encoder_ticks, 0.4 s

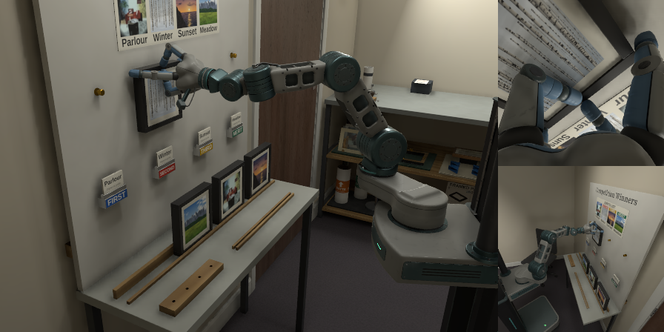R joints 56 -73 28 78 43 -17 11, 807 -169 559, 91 -40 9, -8 4 100, 5, tips 0 -11 128, 106 0 151, 0 13 129, -106 0 151. Torso joints 588. Camera 447 1151 809, 6 -92 -38, -100 -7 1
2687,1216,2364,2937,2537,1855,2171,5,0,-11,128,106,0,151,0,13,129,-106,0,151,588

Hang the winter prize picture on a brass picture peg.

2689,1210,2361,2944,2539,1853,2172,17,0,-20,128,109,0,150,0,20,129,-109,0,149,588
